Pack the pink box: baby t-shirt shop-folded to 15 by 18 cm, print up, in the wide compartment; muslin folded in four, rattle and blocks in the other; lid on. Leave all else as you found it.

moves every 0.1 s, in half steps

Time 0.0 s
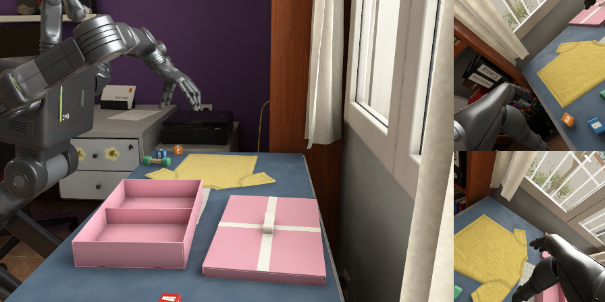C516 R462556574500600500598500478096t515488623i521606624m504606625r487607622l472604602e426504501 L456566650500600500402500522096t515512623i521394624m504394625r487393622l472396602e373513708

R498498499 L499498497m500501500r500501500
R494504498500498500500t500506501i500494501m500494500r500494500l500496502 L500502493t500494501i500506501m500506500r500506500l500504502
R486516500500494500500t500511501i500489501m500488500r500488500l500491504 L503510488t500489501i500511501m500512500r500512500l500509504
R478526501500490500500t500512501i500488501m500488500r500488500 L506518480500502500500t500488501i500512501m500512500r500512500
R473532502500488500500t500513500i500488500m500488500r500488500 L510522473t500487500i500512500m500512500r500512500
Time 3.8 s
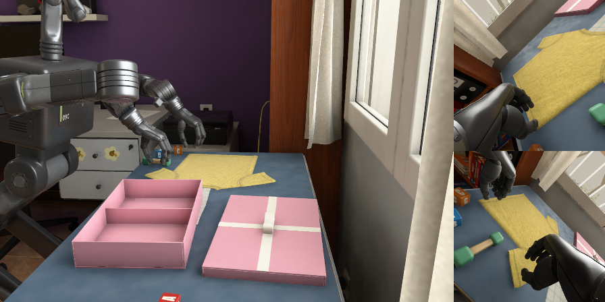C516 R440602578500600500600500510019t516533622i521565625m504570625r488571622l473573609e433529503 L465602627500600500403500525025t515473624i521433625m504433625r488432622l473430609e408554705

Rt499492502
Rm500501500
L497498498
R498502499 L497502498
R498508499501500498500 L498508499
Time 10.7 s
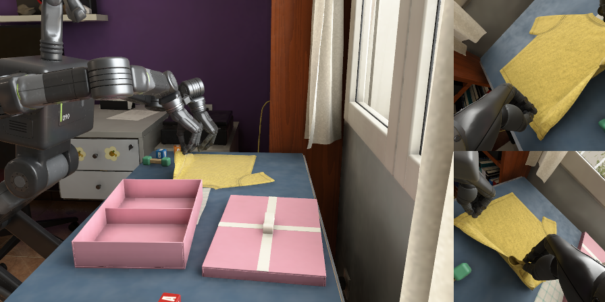C516 R465592575476597505597524506000t514543624i522552626m502549625r488547622l473549609e431526495 L474604625466594506409465524000t512454622i523450626m502449626r488449622l473447609e425568691

hold
Lm500500499
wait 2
Lt501500500
R501498498 L497496498499500497500t500503500i501496501m500498500r500497500l499498500
R509498496501500503500 L493490496500502493500t500515502i502485503m500488502r500491500l499491501
R514500497500500504500 L492486495501504491500t500528502i501476503m499477502r500480501l499480501
R515500495500500504500 L492486495501504491500t501528501i501473501m501476500r500478500l500480501
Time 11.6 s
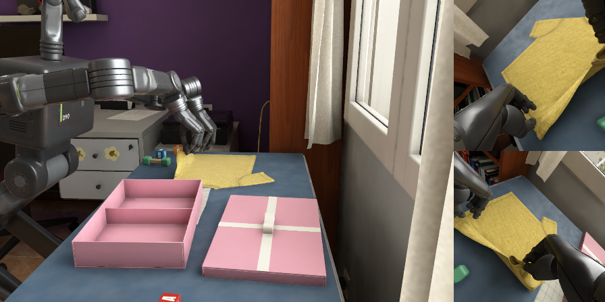C516 R467592575474596504596526506000t514543624i522552626m502549625r488547622l473549609e431526495 L473603624470595507408470526025t512474624i524436629m501432628r487435623l471433611e424568692

R515500495501500503500 L492486495499502490500i500480500r500486499l500486500
R515500495501502503500 L492486495500502488500t501508500i498489498m502493498r500490499l501491499
R514500497501502503500 L490488496499504490500t501502500i498496497l501494499
R514500497501500503500 L488494497499504490500i498500498l501496499
R514502497502500504500 L485498498497504489500
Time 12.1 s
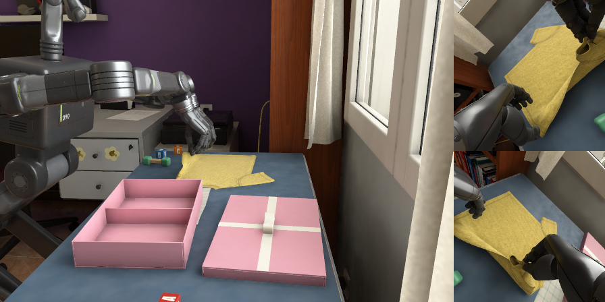C516 R471592574471596505596529506000t514543624i522552626m502549625r488547622l473549609e432528496 L472601624480598507407478529050t514486623i522421626m504421626r487421622l472420609e422566694

R515502495501500506500 L485498498496504488500t501499501
R515502495 L482500498494504487500m500501500
R515502495501500503500 L481500497495504485500t501499501
R509502496 L481498497495504485500
R504500498 L482498495495504485500
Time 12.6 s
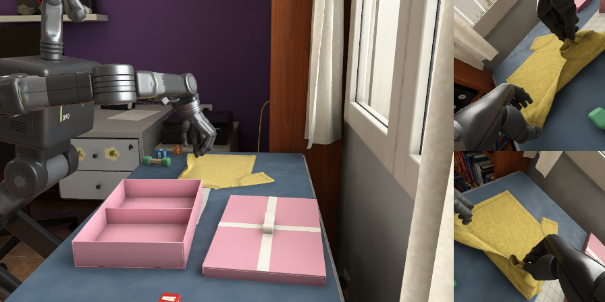C516 R475593573468594506595532506000t514543624i522552626m502549625r488547622l473549609e432530497 L468601623492600503406492533048t515485624i522421626m504422626r487421622l473419609e415562700

L482498495495504485500
L483500497496504488500
L488500500497502493500
L494498498
hold
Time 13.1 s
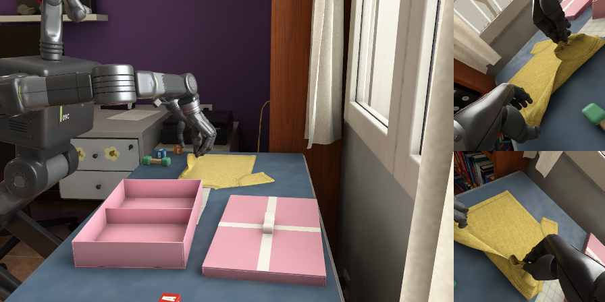C516 R475593573468595506595532506000t514543624i522552626m502549624r488547622l473549609e432530497 L466602623499600500406499535048t515485625i522421626m504422626r487421622l473419609e410558703

hold
hold
L497500486497500493500t500504500i499497500m500496500r500496500l500496500
L498504473496500488500
L498506466495500485500
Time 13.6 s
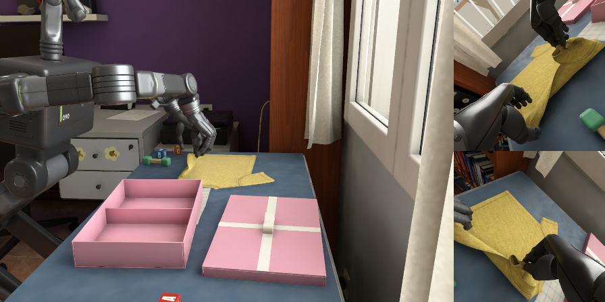C516 R475593573468595506595532506000t514543624i522552626m502549624r488547622l473549609e432530497 L466602619505600498406505535054t514488625i521419626m504418626r487418622l472415609e411560702

L498506466496500488500
L497508475496500491500
L499512483498500492500
L500514486498500492500
L500514486497500493500
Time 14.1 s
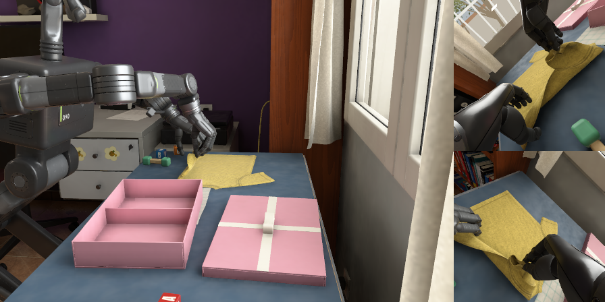C516 R475593573468595506595532506000t514543624i522552626m502549624r488547622l473549609e432530497 L467606614513599495407514535055t514488625i521418626m504418626r487417622l472415609e412568699

L501512484497500493500
L500512486499500494500
L502510489e505506496
L507506493e507502497
L508502495e504504498
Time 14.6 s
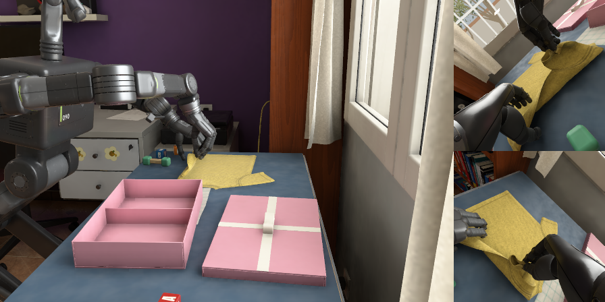C516 R475593573468595506595532506000t514543624i522552626m502549624r488547622l473549609e432530497 L468609611516599494408517534055t514488625i521418626m504418626r487417622l472415609e412571698

L508502495
L510500495
L513498494
L514496497
L515496498
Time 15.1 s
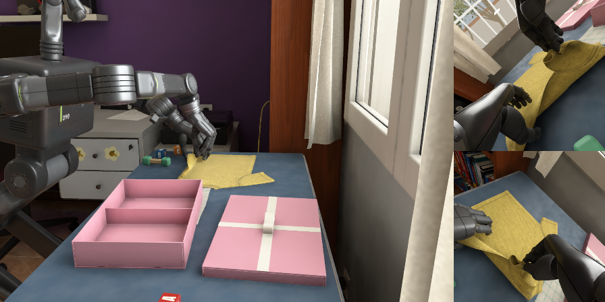C516 R475593573468595506595532506000t514543624i522552626m502549624r488547622l473549609e432530497 L472609610516599494408517534055t514488625i521418626m504418626r487417622l472415609e414573696

L514496497
L514498497
L511496505
L508494510500500500500
L506494513501500503500
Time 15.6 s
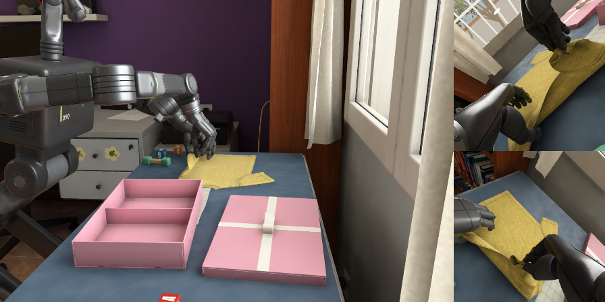C516 R475593573468595506595532506000t514543624i522552626m502549624r488547622l473549609e432530497 L475609611515599494408516534055t514488625i521418626m504418626r487417622l472415609e415573696

L505496515
L505496515501500503500
L505496515502500504500
L506494513502500504500
L504494512502500504500
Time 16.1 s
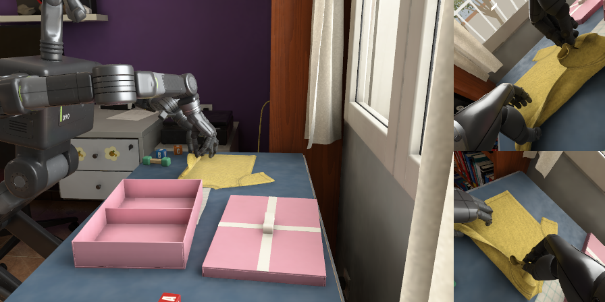C516 R475593573468595506595532506000t514543624i522552626m502549624r488547622l473549609e432530497 L477608616512599495407513535055t515488625i521418626m504418626r487417622l472415609e414569698

L504496512501500506500
L504494512501500506500
L504494512503500507500
L504494512
L504496512502500504500
